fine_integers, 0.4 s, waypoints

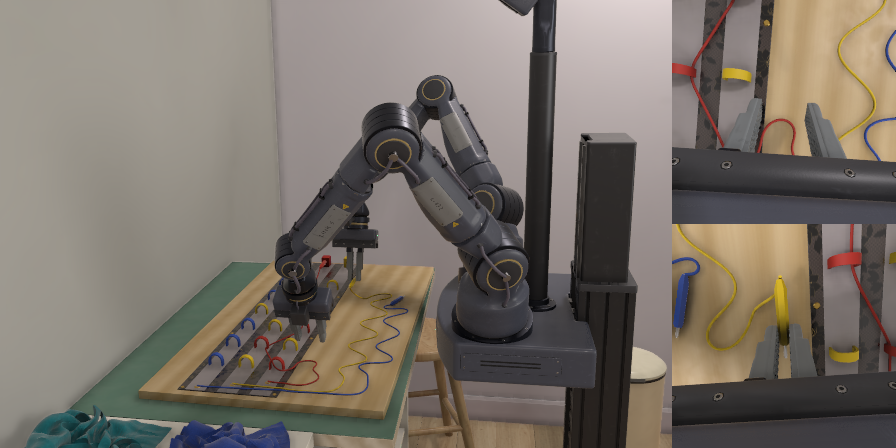R 406 -215 870, 0 26 -97, 100 -2 0, 10. L 426 184 875, 0 -45 -89, -100 2 -1, 41. Base. Camera 64 1595 1478, 20 -95 -25, -98 -20 -3
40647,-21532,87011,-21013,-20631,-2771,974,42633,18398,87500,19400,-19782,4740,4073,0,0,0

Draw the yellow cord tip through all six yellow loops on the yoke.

41948,-11427,86931,-21012,-20605,-2842,0,42772,26345,86939,19229,-19615,4958,4073,1,4,2
